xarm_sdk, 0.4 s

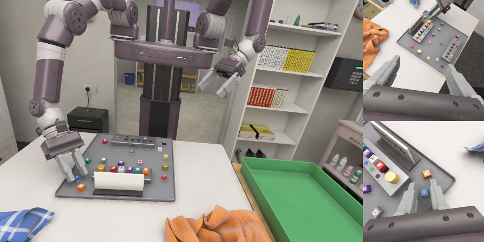R 528 -224 28, 42 51 -75, 78 -63 0, 29. L 368 166 286, 30 -61 -73, -90 -43 -1, 94. Base. Camera 1004 2 433, -91 11 -39, 7 99 13
right.set_servo_cartesian([527.9, -224.1, 28.0, 180.0, -41.5, 51.0])
right.set_gripper_position(261)
left.set_servo_cartesian([367.6, 166.1, 286.3, -179.2, -42.9, -65.0])
left.set_gripper_position(850)
base.move(0.0, 0.0, 0.0)

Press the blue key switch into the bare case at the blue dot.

right.set_servo_cartesian([527.7, -224.3, 27.6, 179.9, -41.5, 51.0])
right.set_gripper_position(0)
left.set_servo_cartesian([367.8, 166.1, 286.2, -179.3, -43.0, -65.0])
base.move(0.0, 0.2, 0.0)
